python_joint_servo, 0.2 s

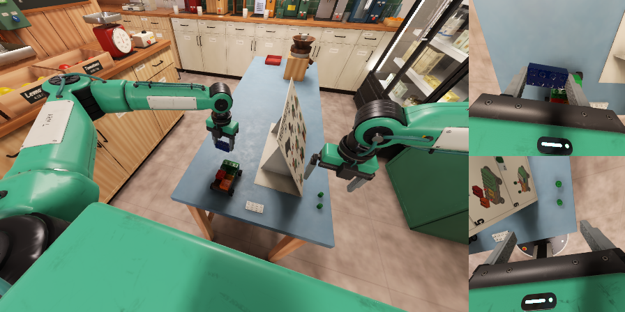R joints 120 43 -118 128 -76 72 -99, 439 -167 173, 0 0 -100, -6 -100 0, 110. L joints 93 46 -97 111 89 -84 55, 544 199 110, 1 0 -100, -17 -99 -1, 62. Torso joints 565. Base. Head 17 50. Camera 129 23 572, 61 19 -77, 30 -95 0
right.servo_j([2.098, 0.743, -2.055, 2.228, -1.326, 1.263, -1.730])
right.gripper.move(0.110)
left.servo_j([1.619, 0.796, -1.700, 1.929, 1.558, -1.471, 0.964])
left.gripper.move(0.062)
torso.move(0.565)
base.move(0.000, 0.000, 0.000)
head.move(0.302, 0.868)

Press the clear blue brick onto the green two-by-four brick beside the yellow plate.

right.servo_j([2.097, 0.743, -2.056, 2.227, -1.328, 1.262, -1.729])
left.servo_j([1.610, 0.781, -1.693, 2.056, 1.551, -1.477, 1.159])
left.gripper.move(0.051)
torso.move(0.566)
